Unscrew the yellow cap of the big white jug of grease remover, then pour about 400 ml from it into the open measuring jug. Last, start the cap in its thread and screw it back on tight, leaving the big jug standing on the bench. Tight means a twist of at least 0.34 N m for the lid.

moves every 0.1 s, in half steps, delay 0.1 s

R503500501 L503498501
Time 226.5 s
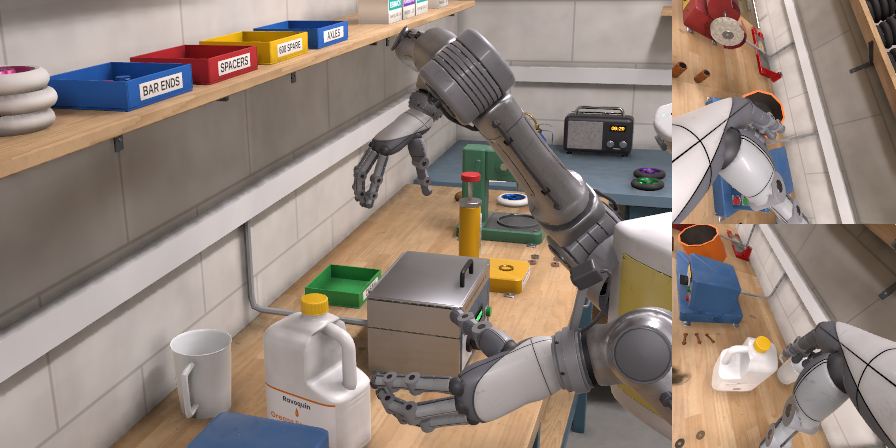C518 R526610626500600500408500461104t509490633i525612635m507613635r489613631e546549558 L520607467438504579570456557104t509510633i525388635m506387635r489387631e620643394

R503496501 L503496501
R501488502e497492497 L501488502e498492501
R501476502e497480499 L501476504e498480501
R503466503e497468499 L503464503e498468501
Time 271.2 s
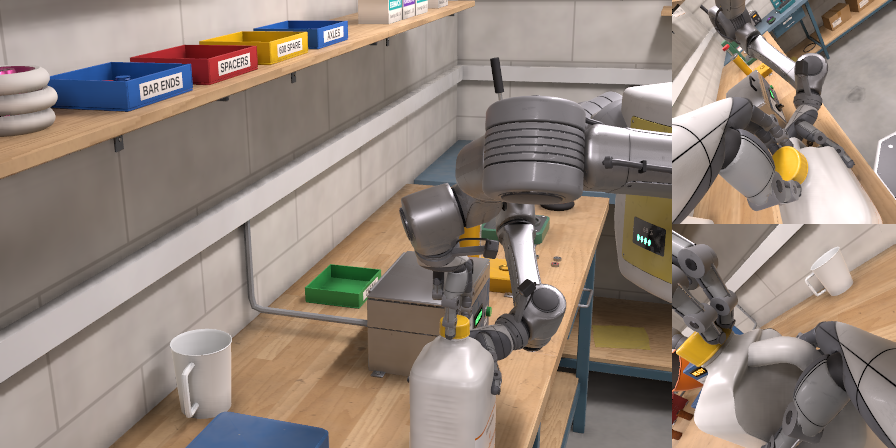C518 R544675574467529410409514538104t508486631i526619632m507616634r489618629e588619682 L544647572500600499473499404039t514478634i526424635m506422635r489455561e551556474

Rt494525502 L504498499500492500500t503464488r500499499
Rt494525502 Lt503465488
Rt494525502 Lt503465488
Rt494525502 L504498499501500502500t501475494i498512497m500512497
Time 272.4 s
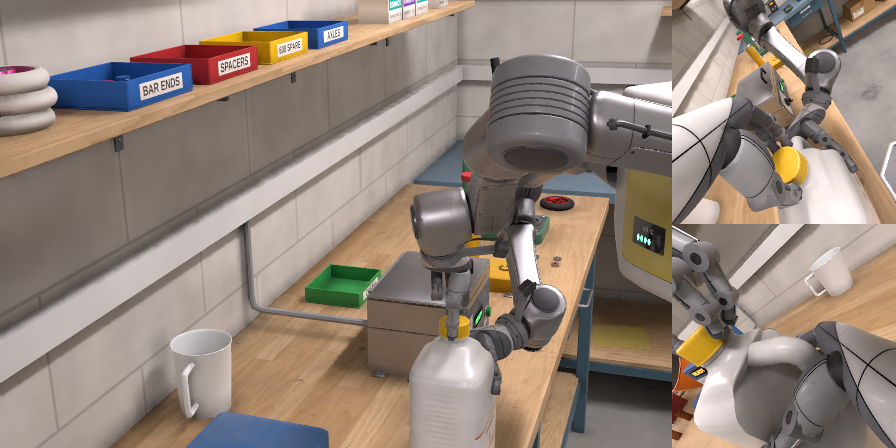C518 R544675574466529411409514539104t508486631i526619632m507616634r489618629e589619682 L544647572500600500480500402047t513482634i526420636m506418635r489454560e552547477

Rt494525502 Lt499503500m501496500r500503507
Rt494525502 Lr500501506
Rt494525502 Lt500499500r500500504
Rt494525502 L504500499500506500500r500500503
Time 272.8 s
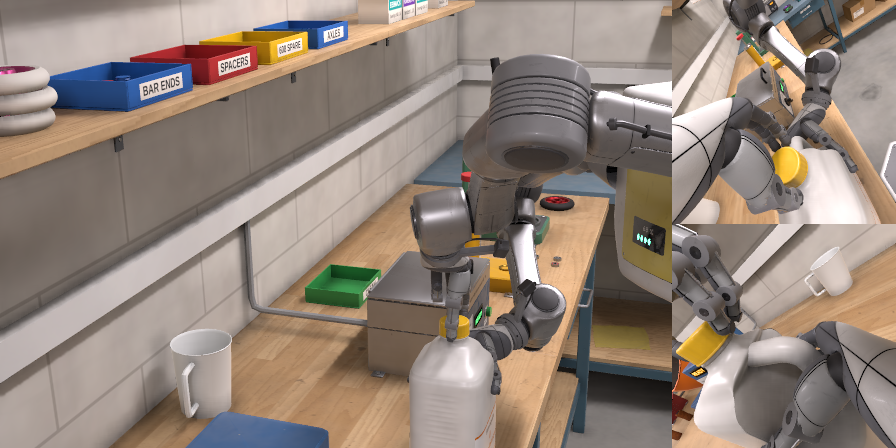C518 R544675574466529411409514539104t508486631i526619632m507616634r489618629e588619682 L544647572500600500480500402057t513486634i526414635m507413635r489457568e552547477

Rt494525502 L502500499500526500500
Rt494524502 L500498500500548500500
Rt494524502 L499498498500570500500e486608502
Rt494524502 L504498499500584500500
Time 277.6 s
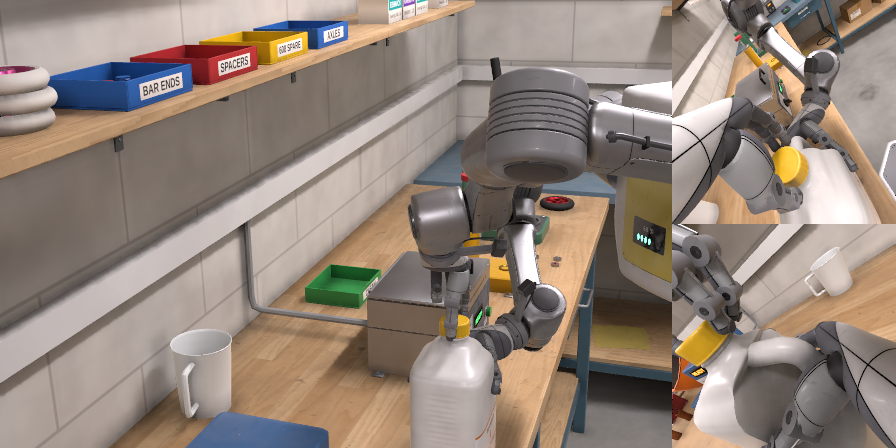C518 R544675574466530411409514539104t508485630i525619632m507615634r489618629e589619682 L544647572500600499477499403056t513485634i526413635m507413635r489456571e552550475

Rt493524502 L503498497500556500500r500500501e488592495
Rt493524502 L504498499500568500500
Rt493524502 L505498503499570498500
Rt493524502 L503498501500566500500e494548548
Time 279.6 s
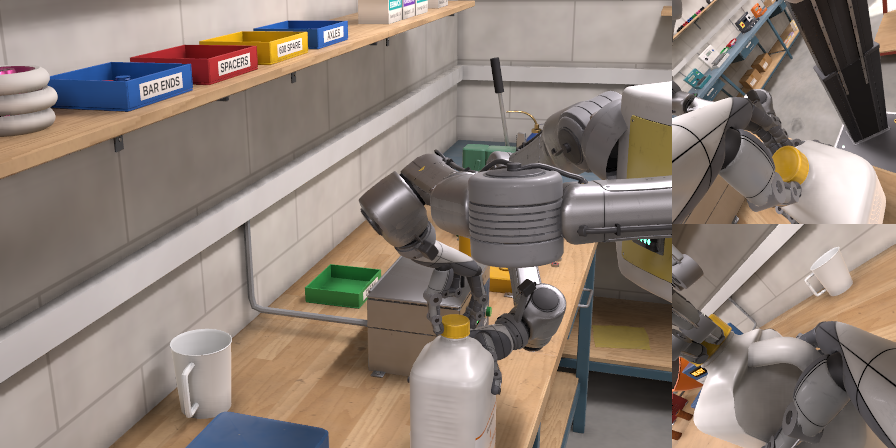C518 R544675574467530411409514539104t508485630i525619632m507615634r489618629e589619682 L544647572500600500414500449040t514478634i525423635m507422635r489456569e549576483

Rt493524502 L504498499500460500500t503464489r500500497e501480470
Rt493524502 L504498499500442500500t503464489r500500497
Rt493524502 L504498499500432500500t503464489r500499497
Rt493524502 L504498499500432500500t503464489r500499497e507436469
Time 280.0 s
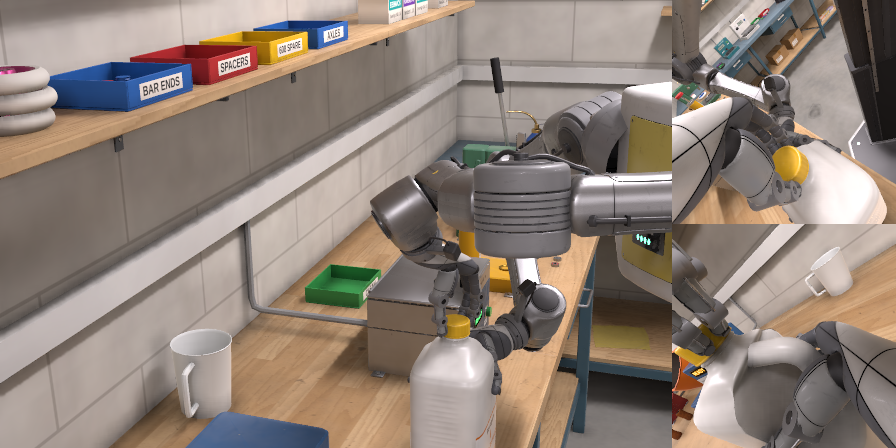C518 R544675573467530410409514539104t508485630i525618632m507615634r489618629e589619682 L544647572500600499435499424040t514478634i526423635m506423635r489456565e549572477

Rt494524502 L502498499503436501500t503464489r500499497
Rt494524502 L502498499503446501500t503464489r500499497
Rt494524502 L504496499503458501500t503464489
Rt494524502 L504492499500476500500t503464489m500516495r500499499
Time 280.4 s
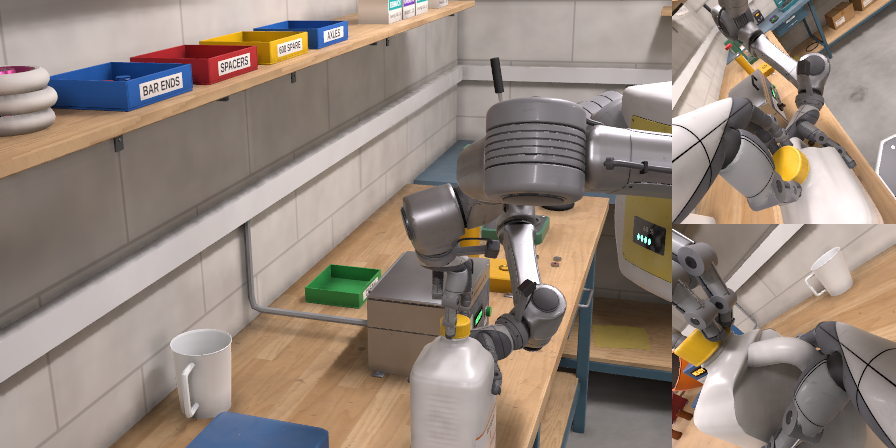C518 R544675573467529410409514539104t508485630i525618632m507615634r489618629e588619682 L544647572500600499470499405040t514478634i526423635m506423635r489455562e551556473

Rt494524502 L504488499t503464489r500499499
Rt494524502 Lt503464489
Rt494524502 Lt502473493i499514497m500511497
Rt494524502 Lt501475493i499513497
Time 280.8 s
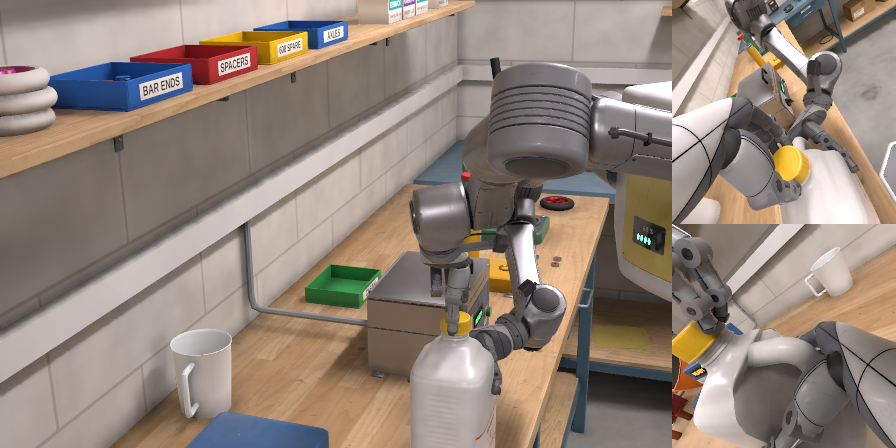C518 R544675574467530411409514539104t508485630i526618632m507615634r489618629e589619682 L544645572501600499480499402039t514478634i525423635m506423635r489454560e552548475

Rt494524502 Lt501475493
Rt494524502 L504496499t501475493
Rt494524502 L504484499t501475493
Rt494524502 L504472501t501475494e505486494
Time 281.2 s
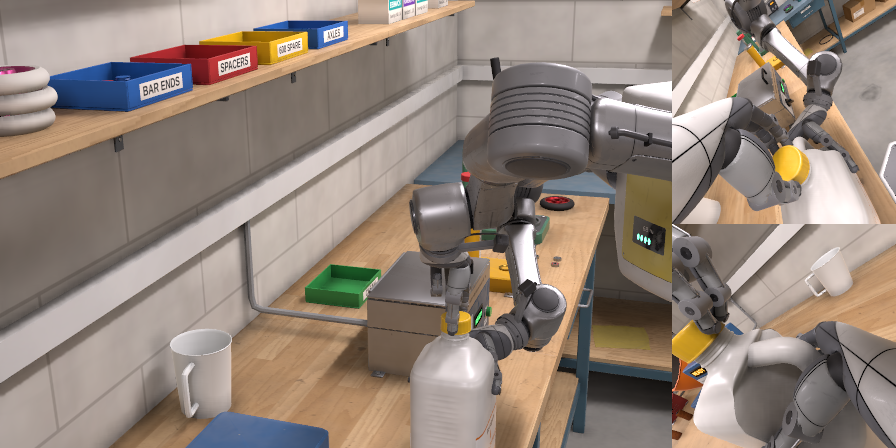C518 R544675574467530411409514539104t508485630i526618632m507615634r489618629e589619682 L544645572500600499480499402039t514478634i526423635m506423635r489454560e552548475

Rt494524502i498468507 L504458499t501475494e506482492
Rt494524502 L504448499t501475493e508480485
Rt494524502 L502442499t501474493e507484483
Rt494524502 L502446499t501474493e507486487
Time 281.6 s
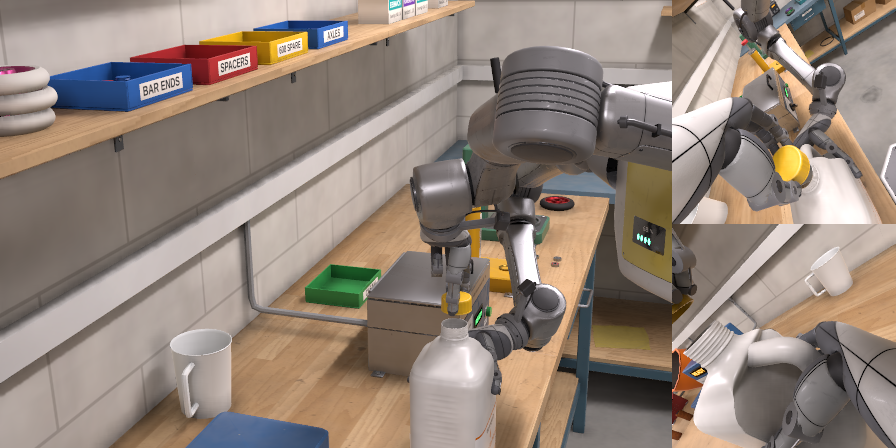C518 R544675574467529411409514539104t508485630i525619632m507615634r489618629e588619682 L544635572500600499480499402040t514478634i526423635m506423635r489454560e553544473

Rt494524502 L502456499t501474494e505488490
Rt494524502 L504468499t501475494e504492492
Rt494524502 L504482499t501474493i498513497e501498497
Rt494524502 Lt501474493
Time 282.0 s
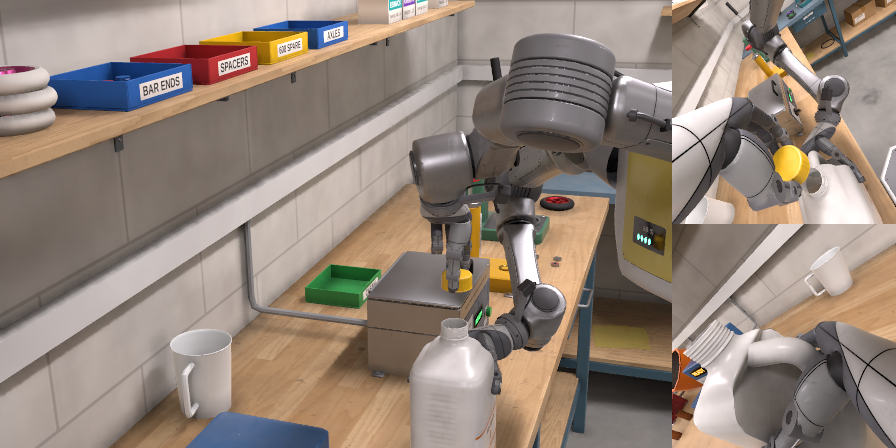C518 R544675573467529410409514539104t508485630i525619632m507615634r489618629e588619682 L544627572500600499480499402040t514478634i526423635m506423635r489454560e555540470

Rt494524502 Lt501474493
Rt494524502i498467507 Lt501474494
R502496499t494524502 L503494497t501474494
R502484499t494524502 L501478489t501474494
R501470502t494524502i499467507 L500456479t501474493
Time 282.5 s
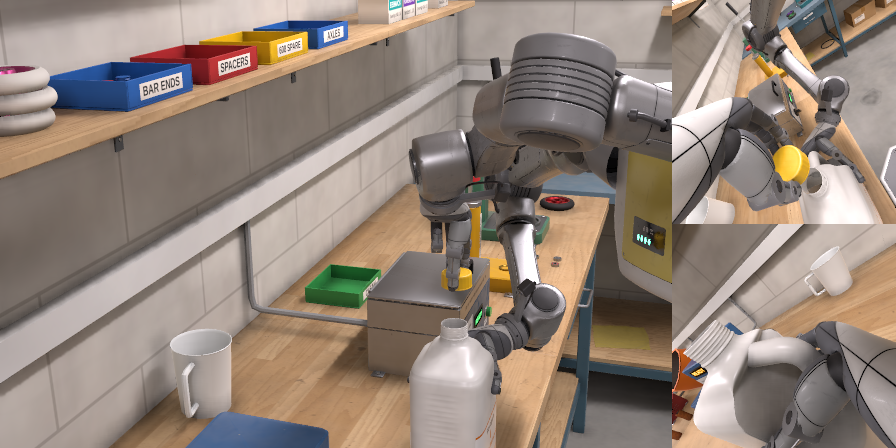C518 R544675574467530411409514539104t508485630i525619632m507615634r489618629e588619682 L544627571500600499480499402040t514478634i526423635m506423635r489454560e555540470

R493450504497502499500t494524502r501485504 L501432464t501474493e516482457
R480442508494504495500t494524502 L503414455t501474493m500511496e524474449
R456446520490508488500t493524502 L502406451t502471492i498515496m500513495e526474448
R432460531486512481500t493524502 L498408454t502468491i498517496m500514495e525478452
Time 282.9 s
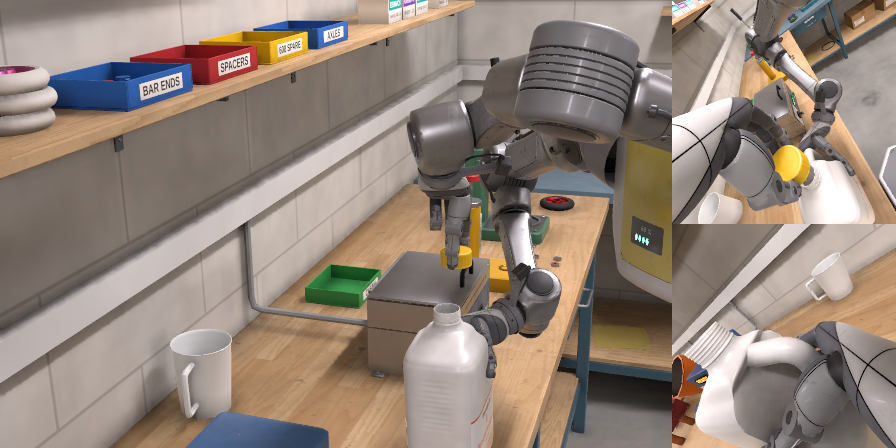C518 R541667575466529411410517540104t508485630i525619632m506615634r489618629e586613684 L543614565500600500480500402040t514478634i526423635m506423635r489454560e559536461

R419474538483516478500t493524502 L496420461t502464488i498518495m500516494e522482464
R414482539483516478500t493524502r500485504 L499434469t502464488e516488472
R416484541483516478500t493524502 L501450477t502464488e511492482
R416484541485516478500t493524502 L503464482t502465489e509494487
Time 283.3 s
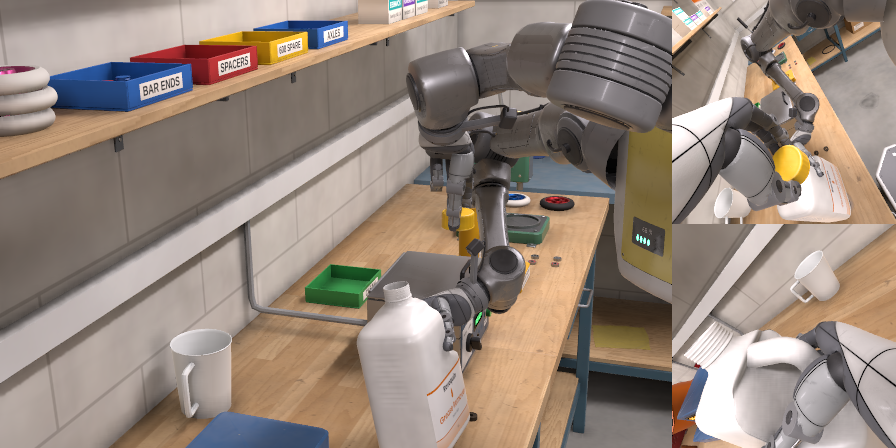C518 R527662582462525411417533545104t508485630i525618632m507615634r489618629e578599686 L542598557500600500480500402039t514478634i526423635m507423635r489454560e564531452

R420484539485516478500t493524502 L505482490t501473493i498514497m499512496e503498497
R418484540483516478500t493524502 Lt501475494i498513497m500511497
R416486539483516478500t493524502 Lt501475494
R416488539485516478500t493524502 Lt501475494
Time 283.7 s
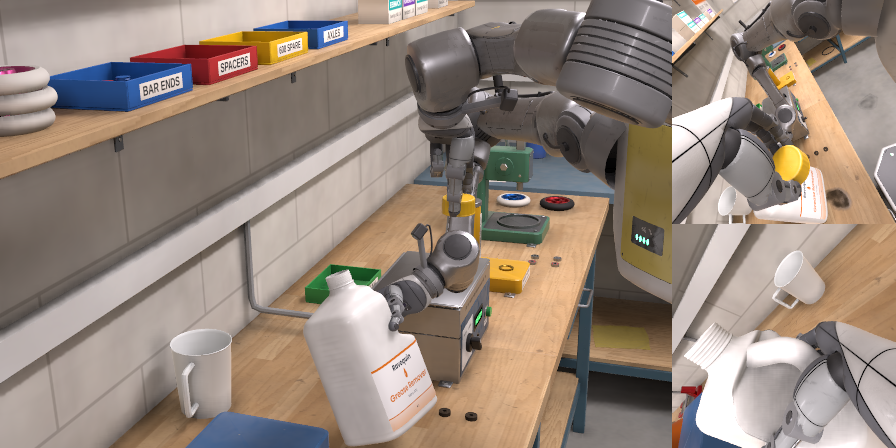C518 R505659592456521413431554548104t508485630i525618632m507615634r489618629e571587686 L542592554500600499480499402039t514478634i526422635m507423635r489454560e566530450

R416492541484516476500t493524502 Lt501474493
R416496541482516476500t493524502 Lt501474493
R418498540482516476500t493524502r499485504 Lt501474493m499511496
R418496540482516476500t493524502 Lt501475494
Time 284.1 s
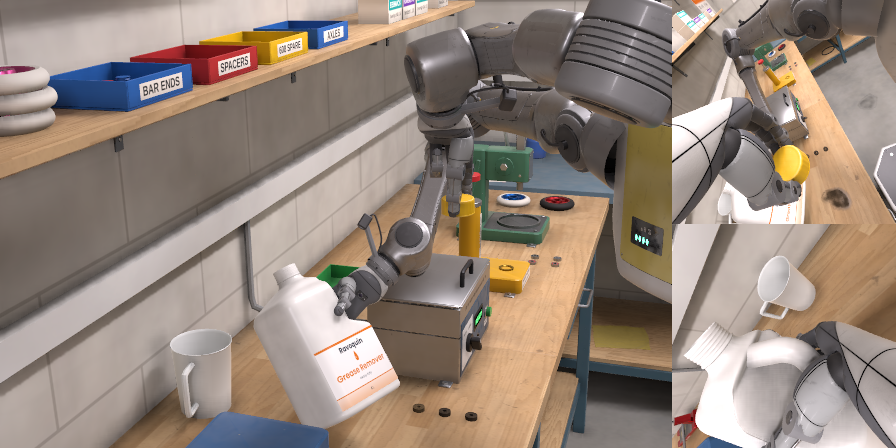C518 R486659600449518416447570547104t508485630i525619632m507615634r490618629e567582685 L541592554500600499480499402040t514478634i526422635m508422635r489454560e566530450

R416496541482516476500t493524502 Lt501475494
R419498538482514476500t493524502 Lt501475494
R428498533482514474500t493524502 Lt501475494
R443498526479512473500t493524501 Lt501474494
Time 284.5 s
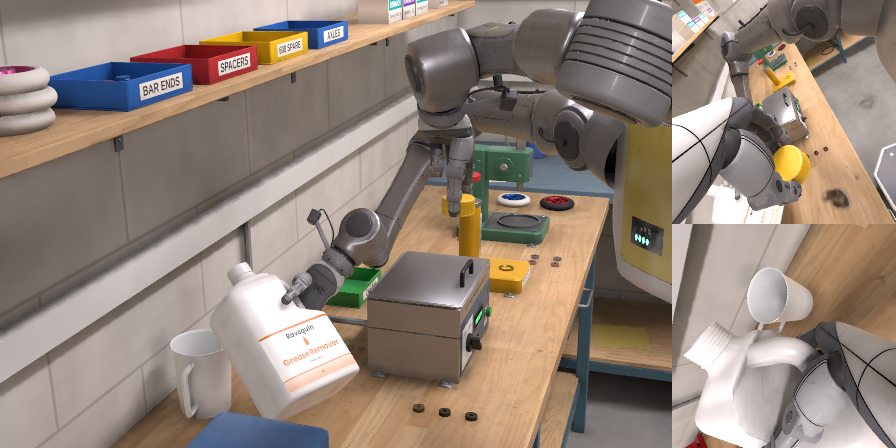C518 R467660609444517419464583542104t508485630i526619632m507615634r490618629e562583683 L542592555500600499480499402040t514478634i526422635m507423635r489454560e566529450

R467494514475508474500t493524502 Lt501474494
R492494502474504477500t493524501 Lt501474494
R505494496478502482500t493523501r499484504 Lt501474494
R509494495481502487500t493523501 Lt501474494
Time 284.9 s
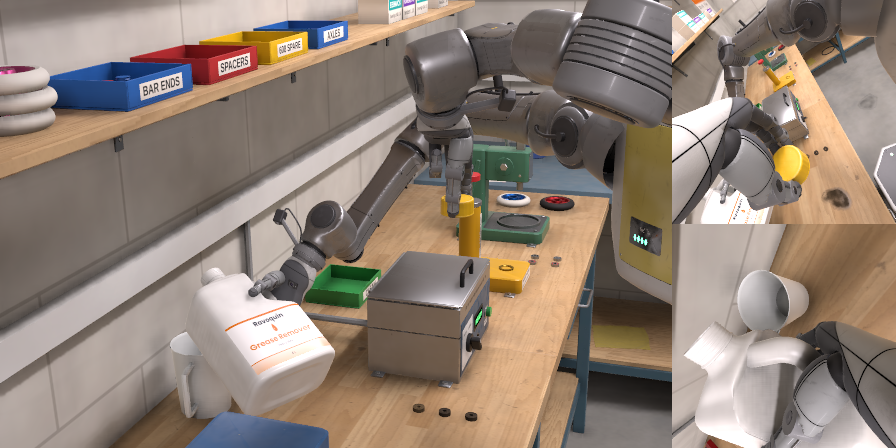C518 R458660613442514420482594529104t508486631i526619632m507616634r490618629e558584681 L541592554501600499480499402040t514478634i526423635m507423635r489454560e566529450

Rt493523501 Lt501474494
R504494499494500495500t493523501 Lt501474494
Rt493523501 Lt501474494
R504494499t493523502 Lt501474494
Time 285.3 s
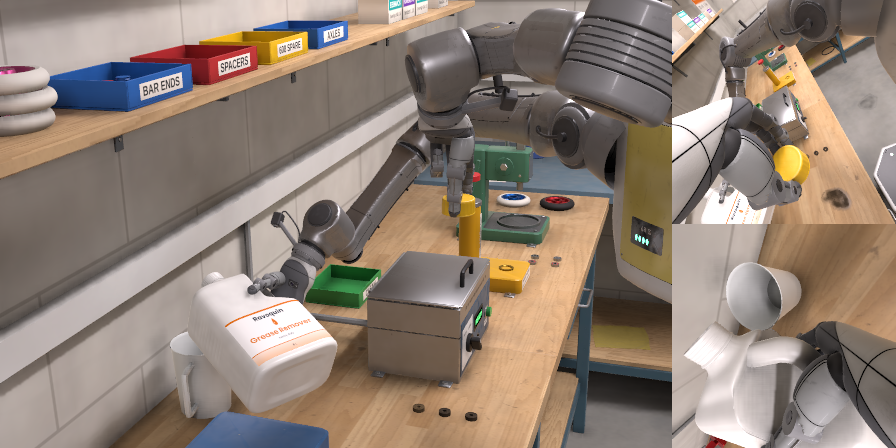C518 R458660612442512420487597523104t508486631i526619632m507616634r490618629e558585681 L542592554500600499480499402040t514478634i526423635m507423635r489454560e566529450

Rt493523502 Lt502474493
Rt494523502r498484504 Lt502474493
R508492500t494523502 L508496498t502474494
Rt494523502 L508496498t502475494
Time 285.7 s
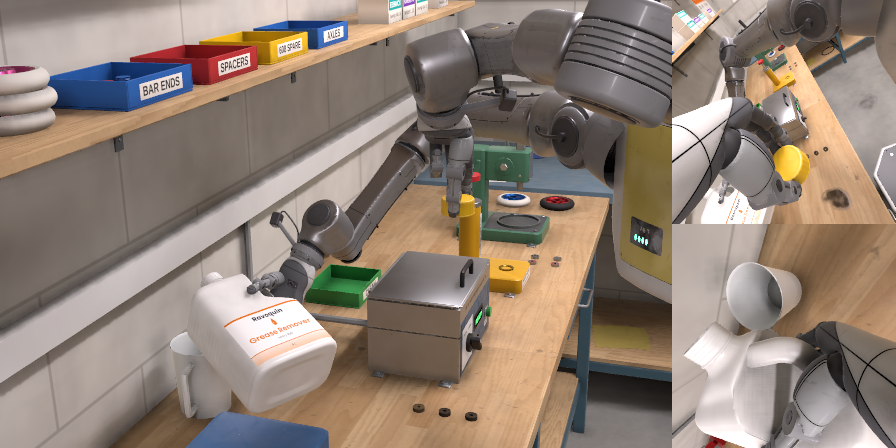C518 R458660612442512419488597523104t508486631i526619632m507616634r490618629e558585681 L541592554501600499480499402040t514478634i526423635m507423635r489454560e566529450

R508494498t494523502 L508498498t502475494
Rt494523502i498466507 Lt502474494
Rt494523502 Lt502474494
Rt494523502 Lt502474494
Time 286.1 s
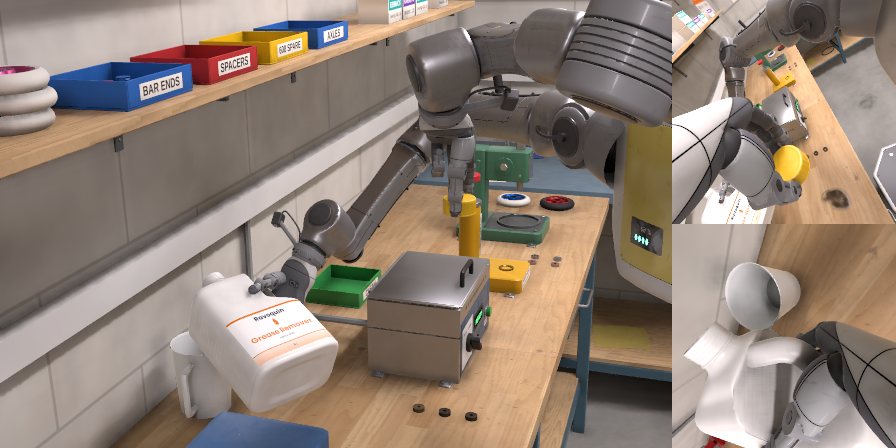C518 R459660612442512420488597523104t508486631i526619632m507616634r490618629e559585681 L542592554500600499480499402040t514478634i526422635m507423635r489454560e566529450

R500494494492500494500t494523502 Lt502474493
R493496490483500486500t494523502 Lt502474493
R490498488476500482500t494523502 Lt502474494
R492496488475500480500t494523502 Lt502475494
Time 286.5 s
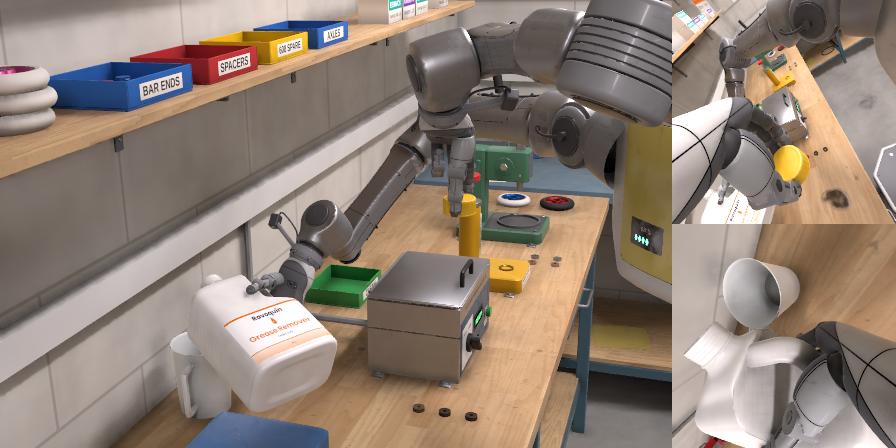C518 R458660611442511419491598519104t508486631i526619632m507616634r490618629e557586680 L542592554500600499480499402040t514478634i526422635m507423635r489454560e566529450

R498496492475500480500t494523502 Lt502475494
R501494497476500482500t494523502 Lt502474494
R504496499476500482500t494523502 Lt502474494
R504500501476500482500t495523502 Lt502474494
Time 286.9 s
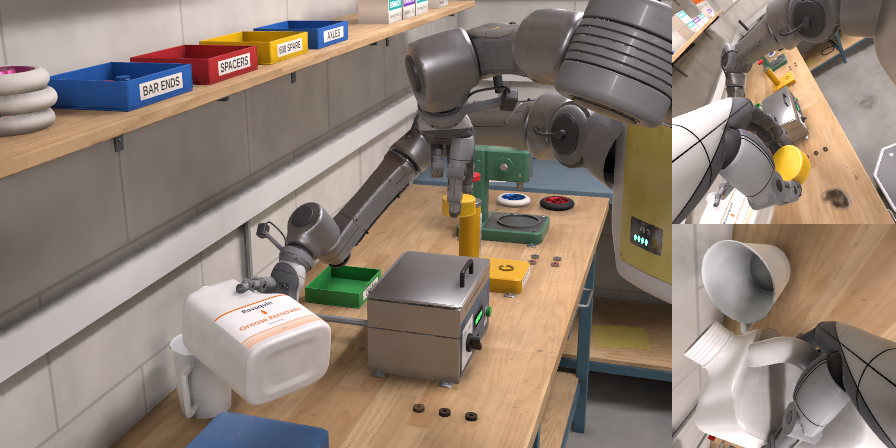C518 R456661610443504418504600503104t508486631i526619632m507616634r490618629e556590679 L542592554501600499480499402040t514478634i526422635m507423635r489454560e566529450

R503502501478500484500t495523502e491522490 Lt502474493
R501506502483500486500t495523502 Lt502474493
R502504499486500490500t500534503i498469507m499483502r499493502 Lt502474493
R504504499489500493500t500534503 Lt502474494
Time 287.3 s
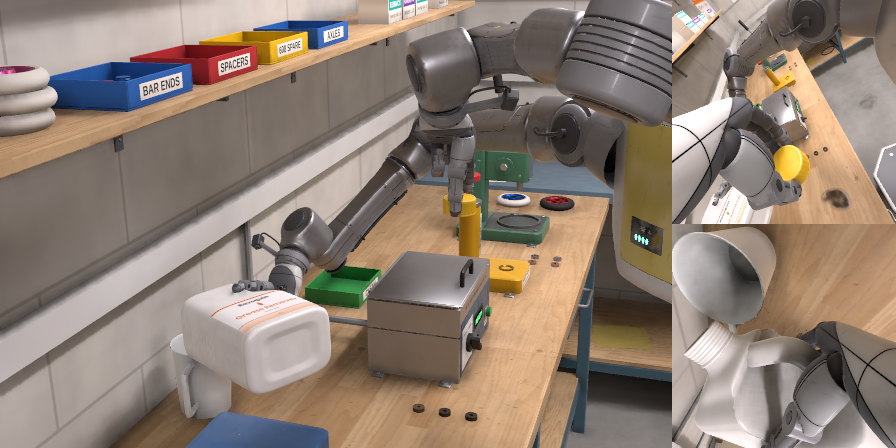C518 R455662610444499417515598489104t508486631i526619632m507616634r490618629e554594677 L542592554500600499480499402040t514478634i526422635m507423635r489454560e566529450

R504500501492500494500t500534503 Lt502475494
Rt500534503i498468507r499493502 Lt502475494
R504492499t500534503 Lt502474494
Rt500534503 Lt502474494
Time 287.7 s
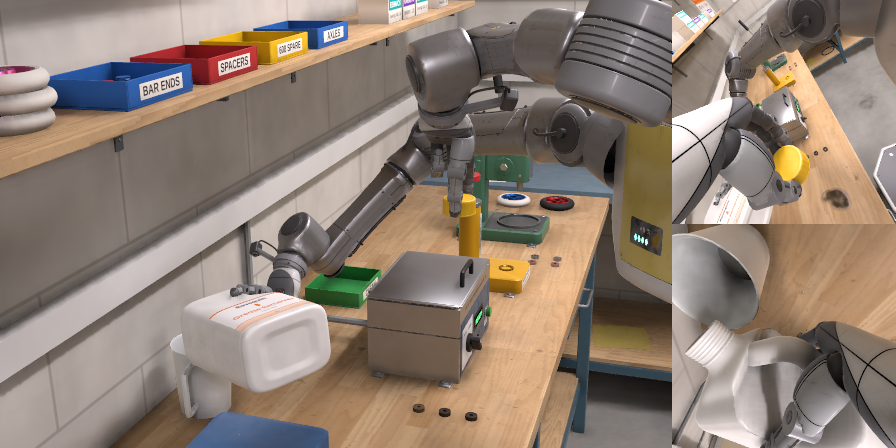C518 R455664611444498417519597484104t508487631i526620632m507617634r490620628e554596677 L542592554500600499480499402040t514478634i526422635m507423635r489454560e566529450

Rt500534503 Lt502474493
Rt500534503 Lt502474493
Rt500534503 Lt502474493
R504494499t500534503 Lt502474494i497514497
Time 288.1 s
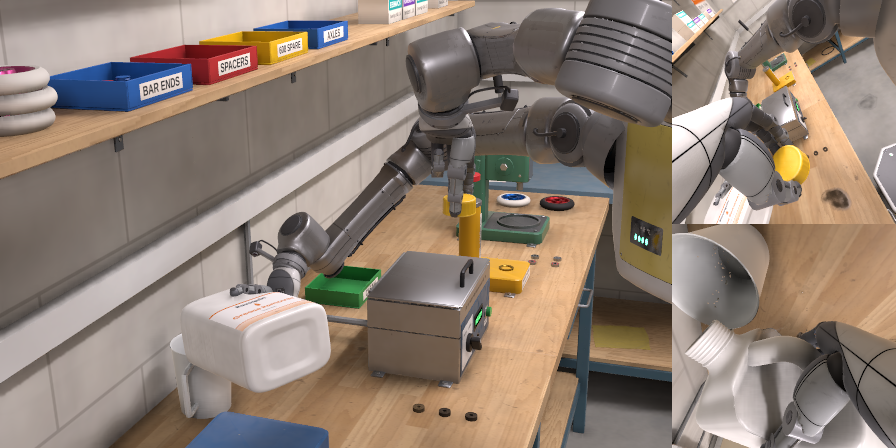C518 R455664611444498418519597484104t508487631i526620632m507617634r490620628e554596677 L542592554500600499480499402040t514478634i526422635m507423635r489454560e566529450

R504496499495500497500t500534503 Lt502475494
R502498499490500495500t500534503 Lt502475494i498514497
R503496501490500495500t500534503 Lt502475494
R504494501492500494500t500534503 Lt502474494m500511497
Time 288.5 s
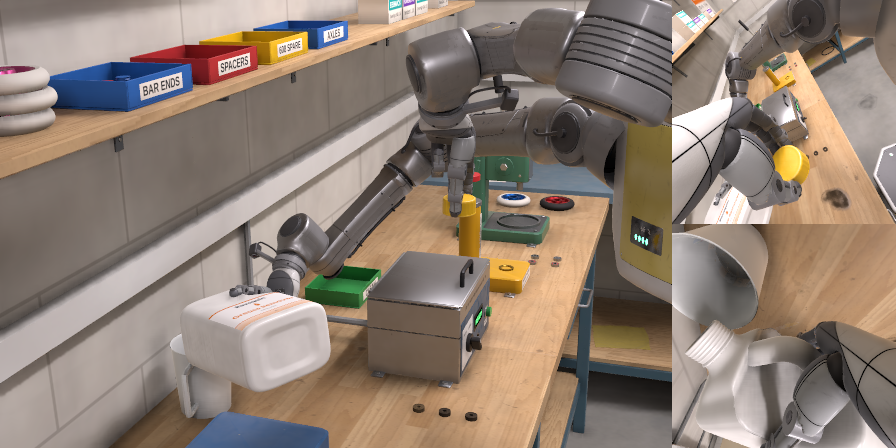C518 R455664611443496418520596482104t508487631i526620632m508617634r490620628e554597676 L542592554500600499480499402040t514478634i525422635m507422635r489454560e566529450

Rt500534503 Lt502474494
Rt500534503 Lt502474494
Rt500534503 Lt502475493
Rt500534503 Lt502475493
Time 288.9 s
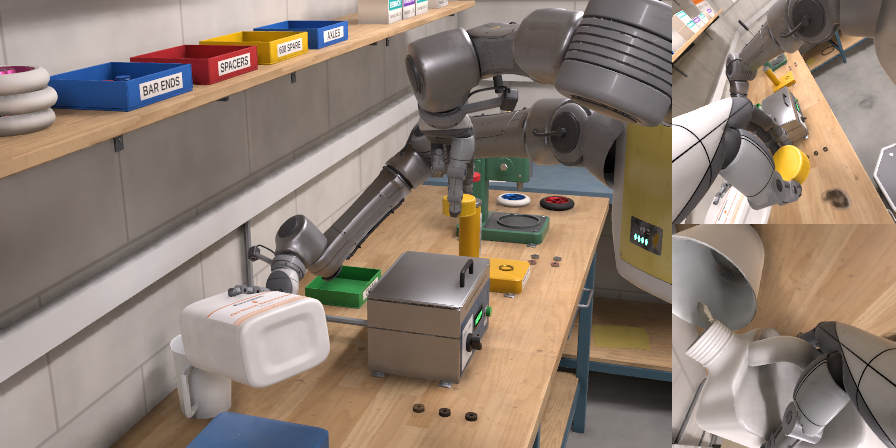C518 R455664611443496418523595479104t508487631i526620632m508617634r490620628e553597676 L542592554500600499480499402040t514478634i525422635m507422635r489454560e566529450

Rt500534503 Lt502475493
Rt500534503 Lt501475494
Rt500534503 Lt501475494
R502492499495500497500t500534503 Lt501475494
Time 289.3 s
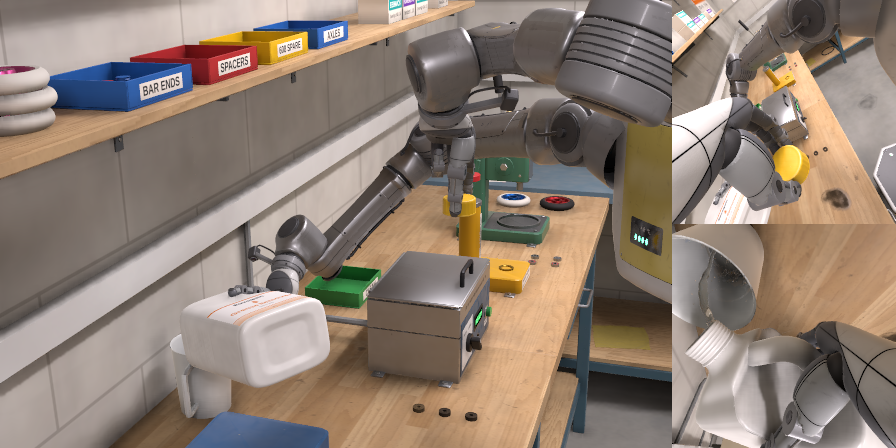C518 R455664611443496418523595479104t508487631i526620632m508617634r490620628e553597676 L542592554500600499480499402040t514478634i525422635m507422635r489454560e566529450

R502490499492500496500t500534503 Lt501475494
R503490501492500494500t500534503 Lt501475494
R503492501490500495500t500534503 Lt501475494
Rt500534503 Lt501475494
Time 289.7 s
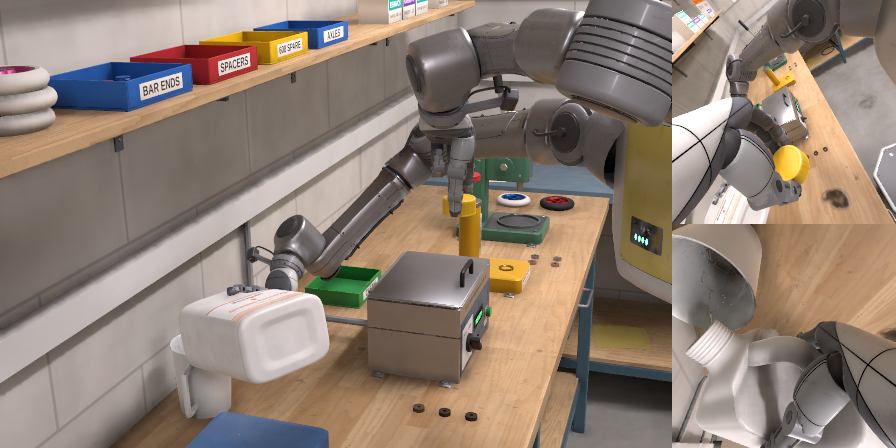C518 R455664611443494418526594476104t508487631i526620632m508617634r490620628e553598676 L542592554500600499480499402040t514478634i525422635m507422635r489454560e566529450

Rt500534503 Lt501475494
R504492499t500534503 Lt501475494
Rt500534503 Lt501475494
Rt500534503 Lt501475494
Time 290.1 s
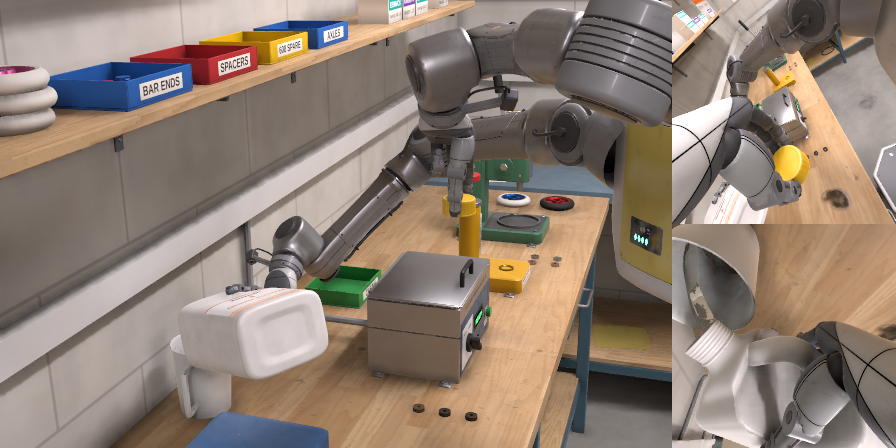C518 R454664612443493418527593473104t508487631i526620632m508617634r490620628e553599675 L542592554501600499480499402040t514478634i525422635m507422635r489454560e566529450

Rt500534503 Lt501475494
Rt500534503 Lt501475494
R504492499497500499500t500534503 Lt501475494
R503490501494500495500t500534503 Lt501475494
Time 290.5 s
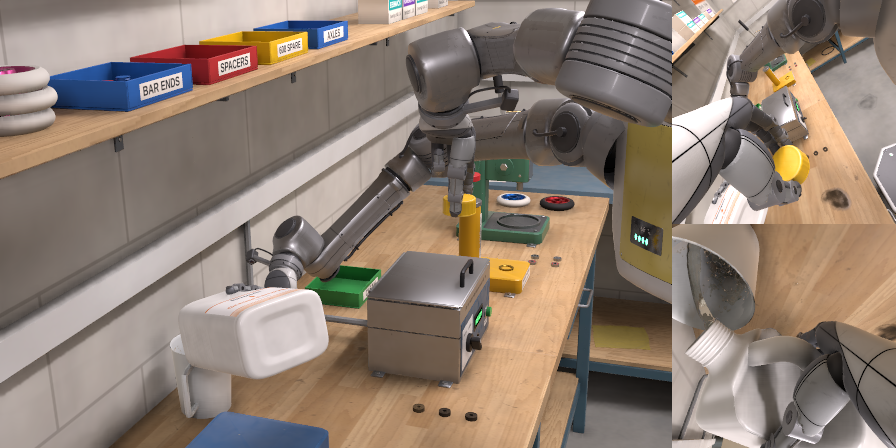C518 R455663611443493418527593474104t508487631i526620632m508617634r490620628e553599675 L542592554500600499480499402040t514478634i525422635m507422635r489454560e566529450

R503486501492500494500t500534503 Lt501475494
R503486501492500494500t500534503 Lt501475494
R502488499492500496500t500534503 Lt501475494
R502490499t500534503 Lt501475494
